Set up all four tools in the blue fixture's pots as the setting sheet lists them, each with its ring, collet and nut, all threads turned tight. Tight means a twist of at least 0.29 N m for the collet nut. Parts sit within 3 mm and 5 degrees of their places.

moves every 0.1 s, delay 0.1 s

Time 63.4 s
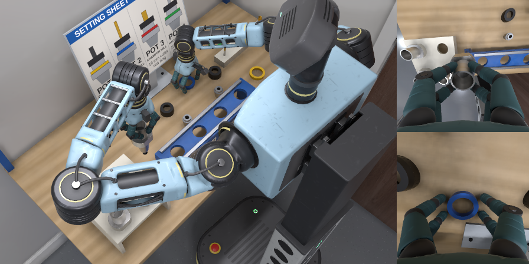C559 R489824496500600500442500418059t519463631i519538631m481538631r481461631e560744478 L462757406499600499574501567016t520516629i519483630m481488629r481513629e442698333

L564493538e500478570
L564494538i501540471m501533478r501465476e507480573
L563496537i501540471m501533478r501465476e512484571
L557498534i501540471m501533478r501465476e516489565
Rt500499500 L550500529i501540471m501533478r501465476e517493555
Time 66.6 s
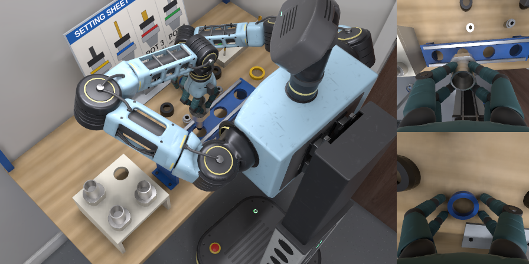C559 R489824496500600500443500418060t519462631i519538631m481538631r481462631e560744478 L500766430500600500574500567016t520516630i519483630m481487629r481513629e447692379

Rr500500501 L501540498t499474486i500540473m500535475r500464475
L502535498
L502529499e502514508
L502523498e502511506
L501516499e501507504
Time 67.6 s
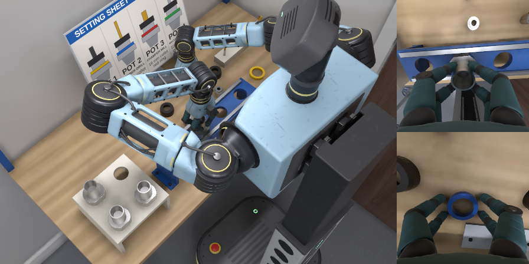C559 R489824496500600500443500418060t519462631i519538631m481538631r481462631e559744478 L500789429500600500574500567016t521516629i519483630m481488629r481513629e448702384

hold
Rt500505500i500495500m500495500r500505500 L500502501t499480490i500532481m500527483r500471482
L500499501t499493498i500512496m500510496r500489496
Rt500505500i500495500m500495500r500505500 L500491501t500501500i500499500m500499500r500501500
R501500500500499500500t500505500i500495500m500495500r500505500 L499481500t500503500i500497500m500497500r500503500
Rt500505500i500495500m500495500r500505500 L494467496t500505500i500496500m500496500r500505500
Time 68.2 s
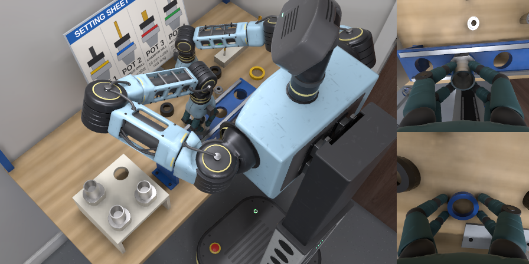C559 R489824496500600500442500418052t519466631i519534631m481535631r481465631e559744478 L501788429500600500574500567019t521517630i519482631m481486630r481515630e448702384

Rt500505500i500495500m500495500r500505500 L486458489t499511500i500492499m500489500r500511500
R501500499500499500500t500505500i500495500m500495500r500505500 L473459479t498509501i500492500m500487500r500512500
Rt500500501i500495500m500499500r500505500 L460465469t498505501m500491501r500509501
R500500499500499500500t500499500i500499500r500505500 L451474462r500503501
R500499499t500502499i500497499m500497499r500502499 L446482458i500499500
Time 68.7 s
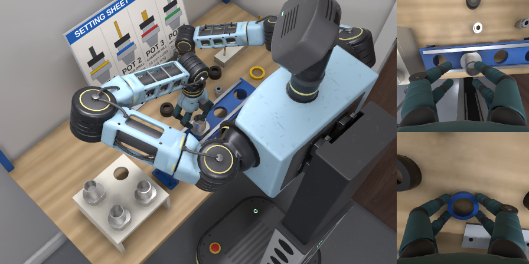C559 R489823496500600500443500418043t519471631i519530631m481531631r481469631e559743478 L493775425500600501574499567039t519528631i519473631m481473630r481528630e443695372

R501491499500500501500t500507498i500491498m500490498r500508498 L444489456
R501480498500502501500t500511497i500484496m500484496r500515496 L443494455e500510419
R502462495t500512498i500483496m500482496r500517496 L443498455
R503448491t500511498 L443500454
R505439482r500515497 L443502454
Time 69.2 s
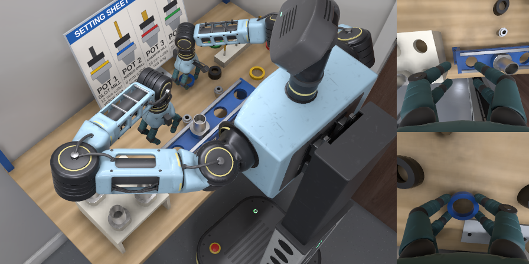C559 R489818495499600500443500418039t519472630i519527631m481529631r481472630e562742481 L470770408500600502574499567040t519528631i519472631m481472631r481528631e440698339

R507436474r500514497 L443503454
R508439464 L443504455
R510444456e507487510 L443505455
R510451448e503488507 L443506455
R512457443 L445507456
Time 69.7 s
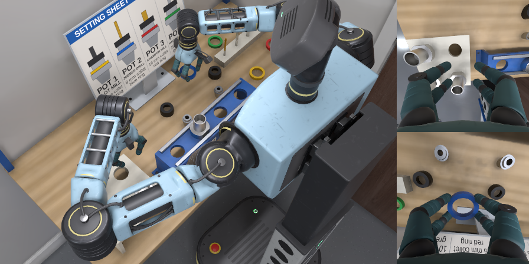C559 R491795485499600500442499418038t519473631i519527631m481529631r481473630e568737487 L447771391501600502574498567040t519528631i519472631m481472631r481528631e449708314

R512463438 L450508460
R513468436 L458509466
R513473433 L470509475
R513476432e481496492 L481508483
R513480431e476490491 L491505491
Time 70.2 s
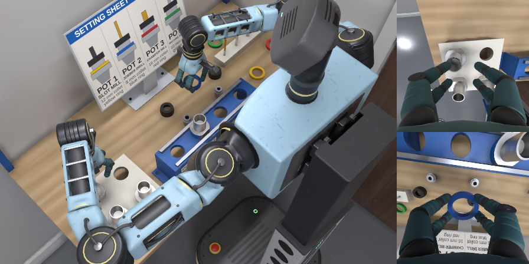C559 R495780460499600500442500418037t519473631i519526631m481529631r481473630e567735487 L427774376501600501574499567040t519528631i519472631m481472631r481528631e456712305

R513484432e473482492
R513493438e475487490 L500501498
R511502448 L501500499
R509509464
R506512479
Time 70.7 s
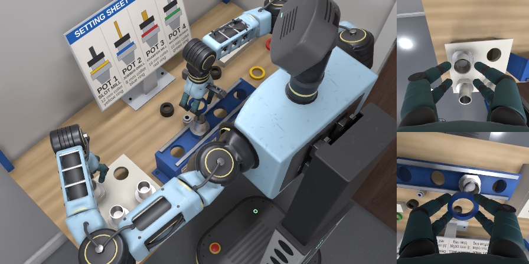C559 R499775435499600501442500418036t519473631i519525631m481529631r481474630e557731484 L425776374500600501574500567040t519528631i519472631m481472631r481528631e457713304

R503509490
R502505496
hold
Ri501488497m501484496r501511497
hold
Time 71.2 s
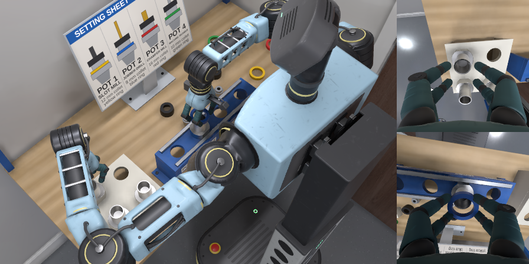C559 R500778429500600500442500418035t519473631i519524630m481529631r481475630e556732482 L425776374500600501574500567040t519528631i519472631m481472631r481528631e457713304

hold
hold
hold
Rt499510498i501490497m501483496r501510498 L502499501
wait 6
Ri501490497m501484496r501509497
hold
Ri501490497m501484496r501509497
R502501500i501490497m501483496r501509497
R502504501500500499500i501490497m501483496r501509498
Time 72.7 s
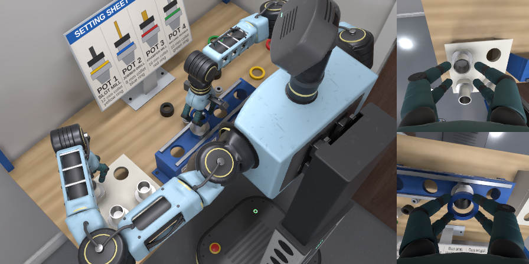C559 R500778429500600500442499418035t519472631i519523630m481529631r481475630e556732482 L425776374500600501574500567040t519528631i519472631m481472631r481528631e457713304

R502506501i501491497m501484496r501509498
R502507501i501490497m501484496r501509498
R502507500i501490498m501483496r501510498
R502507500i501490498m501483496r501509498
R502507500i501490498m501483496r501509498
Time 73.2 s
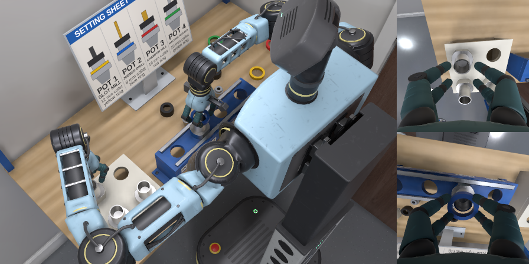C559 R500780430501600500442500418035t519472631i519524630m481529631r481475630e556733482 L425776374500600501574500567040t519528631i519472631m481472631r481528631e457713304

R501507500i501490497m501484496r501509498
R501507500i501490497m501484496r501509498
R501507500i501490497m501483496r501509498
R502507500i501491497m501483496r501509498
R502507500i501491497m501483496r501509497
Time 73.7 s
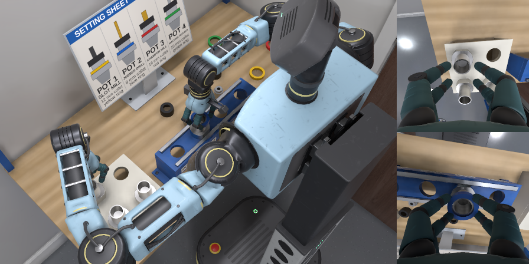C559 R500783430501600500442500418035t519472631i519523630m481529631r481475630e556735481 L425776374500600501574500567040t519528631i519472631m481472631r481528631e457713304

R502507500i502491497m501484496r502509497
R501507500i502491498m502484496r502509498
R501507500i502491497m502483496r502509498
R501507500i502490497m502483496r502509498
R502507500i502490497m502483496r502509498
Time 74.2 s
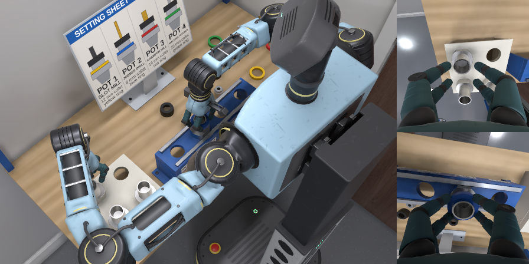C559 R500786430501600500442500418035t519472631i519524630m481529631r481475630e557736481 L425776374500600501574500567040t519528631i519472631m481472631r481528631e457713304

R502507500i502491498m502483496r502509498
R502507500i502491498m502484496r502509498
R501507500i502491498m502483496r502509498
R501507500i502491498m502483496r502509498
R501507500i502491498m502483496r502509498
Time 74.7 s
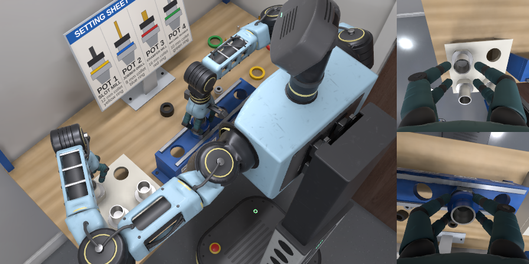C559 R501789430501600500442500418035t519472631i519524630m481529631r481475630e557737481 L425776374500600501574500567040t519528631i519472631m481472631r481528631e457713304

R502507500i502491497m502483496r502509498
R502506500i502491497m502483496r502509498
R502505500i502491497m502483496r502509498
Ri502491498m502483496r502509498
Ri502491498m502483496r502509498
